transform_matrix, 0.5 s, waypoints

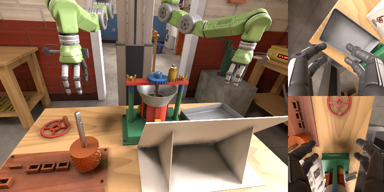R 519 -262 234, 0 -1 -100, -100 -1 0, 90, tips 18 -53 146, 18 53 147, -18 53 146, -18 -52 147. L 472 432 221, 0 0 -100, 65 -76 0, 43, tips 18 30 147, 18 -29 146, -18 -29 146, -18 29 147. Base. Camera 1051 -90 490, -85 14 -50, 13 99 5
right matrix: 0.012 -1.000 0.005 0.519 -1.000 -0.012 -0.006 -0.262 0.006 -0.005 -1.000 0.234; gripper: 0.090; thumb: 0.018 -0.053 0.146; index: 0.018 0.053 0.147; middle: -0.018 0.053 0.146; ring: -0.018 -0.052 0.147
left matrix: 0.762 0.648 -0.004 0.472 0.648 -0.762 0.000 0.432 -0.003 -0.003 -1.000 0.221; gripper: 0.043; thumb: 0.018 0.030 0.147; index: 0.018 -0.029 0.146; middle: -0.018 -0.029 0.146; ring: -0.018 0.029 0.147
base: 0.000 0.000 0.000

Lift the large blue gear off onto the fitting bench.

right matrix: 0.013 -1.000 -0.001 0.527 -1.000 -0.013 0.001 -0.133 -0.001 0.001 -1.000 0.300; ring: -0.018 -0.053 0.147
left matrix: 0.762 0.648 -0.004 0.472 0.648 -0.762 0.000 0.432 -0.003 -0.002 -1.000 0.221; gripper: 0.042; thumb: 0.018 0.029 0.147
